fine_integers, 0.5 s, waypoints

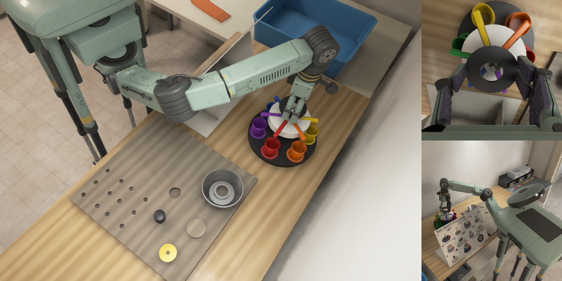R 698 310 1061, -2 5 -100, 37 -93 -5, 77. Base. Camera 958 -302 1826, -37 37 -85, 67 74 4
69821,31046,106051,-30351,-5754,146,7698,0,0,0

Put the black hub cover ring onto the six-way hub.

70108,30678,104915,-28957,-5488,552,6690,6,-16,0
